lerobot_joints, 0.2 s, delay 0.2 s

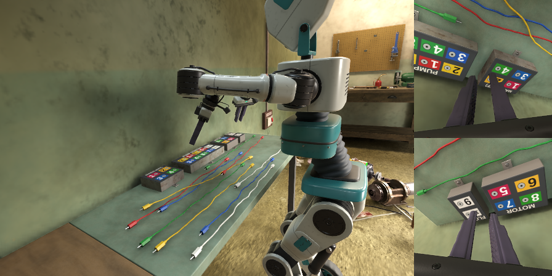R joints 100 56 -101 115 -116 86 -88, 518 -313 174, 42 -26 -87, 53 85 -1, 22. L joints 99 33 -100 110 -111 92 -70, 510 171 168, 39 24 -89, -54 84 -1, 22. Torso joints 329. Base. Camera -111 942 450, 55 -79 -27, -83 -56 -7
{"right_j1.pos": 99.6, "right_j2.pos": 56.5, "right_j3.pos": -100.5, "right_j4.pos": 115.5, "right_j5.pos": -116.1, "right_j6.pos": 86.3, "right_j7.pos": -87.8, "right_grip.pos": 17, "left_j1.pos": 99.1, "left_j2.pos": 32.9, "left_j3.pos": -99.9, "left_j4.pos": 110.1, "left_j5.pos": -110.7, "left_j6.pos": 91.6, "left_j7.pos": -70.0, "left_grip.pos": 17, "t1.pos": 329.3, "forward.pos": 0.0, "left.pos": 0.0, "turn_left.pos": 0.0}

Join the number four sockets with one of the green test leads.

{"right_j1.pos": 96.3, "right_j2.pos": 57.8, "right_j3.pos": -104.0, "right_j4.pos": 110.6, "right_j5.pos": -123.0, "right_j6.pos": 89.6, "right_j7.pos": -77.4, "right_grip.pos": 17, "left_j1.pos": 94.5, "left_j2.pos": 20.2, "left_j3.pos": -101.8, "left_j4.pos": 99.9, "left_j5.pos": -110.9, "left_j6.pos": 98.5, "left_j7.pos": -51.7, "left_grip.pos": 17, "t1.pos": 332.4, "forward.pos": 0.0, "left.pos": 0.0, "turn_left.pos": 0.0}
